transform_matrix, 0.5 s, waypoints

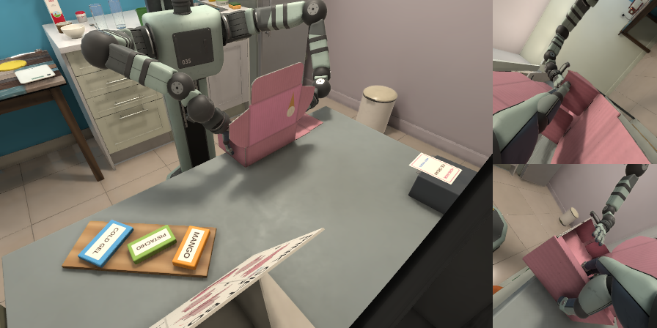R 527 -35 852, 12 4 -99, -18 98 2, 34, tips 13 18 104, 18 62 105, 4 65 105, -10 61 102. L 463 181 825, 13 -53 -84, -17 82 -54, 24, tips 47 -87 62, 22 -119 82, 4 -129 85, -15 -123 81. Base. Camera 1152 -326 1379, -68 35 -65, 48 88 -3
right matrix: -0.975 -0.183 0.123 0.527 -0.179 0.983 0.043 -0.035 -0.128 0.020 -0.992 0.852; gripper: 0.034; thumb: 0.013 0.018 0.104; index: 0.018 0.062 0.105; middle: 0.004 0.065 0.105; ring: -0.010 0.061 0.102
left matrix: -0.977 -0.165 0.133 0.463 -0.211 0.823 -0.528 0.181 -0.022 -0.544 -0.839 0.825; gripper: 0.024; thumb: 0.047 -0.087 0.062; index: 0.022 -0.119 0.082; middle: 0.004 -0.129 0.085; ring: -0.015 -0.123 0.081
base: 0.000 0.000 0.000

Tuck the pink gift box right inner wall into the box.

right matrix: -0.964 -0.182 0.195 0.531 -0.172 0.983 0.065 -0.042 -0.203 0.029 -0.979 0.849; gripper: 0.014; thumb: 0.014 0.031 0.101; index: 0.017 0.053 0.104; middle: 0.004 0.058 0.104; ring: -0.010 0.057 0.102
left matrix: -0.977 -0.185 0.107 0.458 -0.214 0.850 -0.481 0.185 -0.002 -0.492 -0.870 0.802; gripper: 0.009; thumb: 0.046 -0.088 0.063; index: 0.032 -0.104 0.095; middle: 0.004 -0.129 0.086; ring: -0.021 -0.112 0.092
